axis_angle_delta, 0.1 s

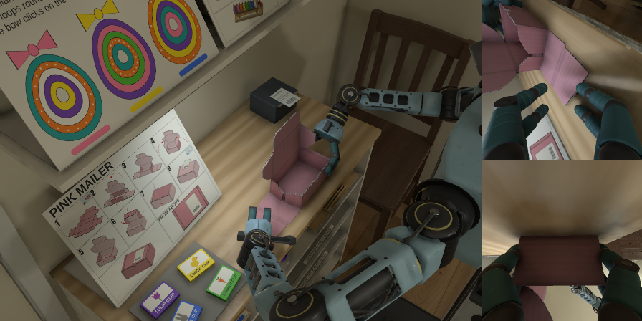R 454 -80 35, -1 82 -58, -100 -1 0, 101, tips 18 -63 130, 19 55 132, -19 54 132, -19 -65 130. L 451 196 34, 40 -67 -62, -32 53 -79, 40, tips 19 28 131, 19 -28 131, -19 -28 131, -19 28 131. Base. Camera 46 809 1066, 41 -54 -73, -80 -60 -1

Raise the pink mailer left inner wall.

right position: 0.0 0.0 -0.2; rotation: 0.61 -0.73 -0.29 0.4; gripper: 8.7; thumb: -0.1 3.3 0.4; index: 0.2 -5.4 -0.6; middle: 0.2 -4.9 -0.5; ring: 0.1 3.2 0.5
left position: 0.1 -0.3 -0.1; rotation: -0.85 -0.02 0.52 0.2; gripper: 4.1; thumb: 0.0 0.0 0.0; index: 0.0 0.0 0.0; middle: 0.0 0.0 0.0; ring: 0.0 0.2 0.0
base: 0.0 0.0 0.0
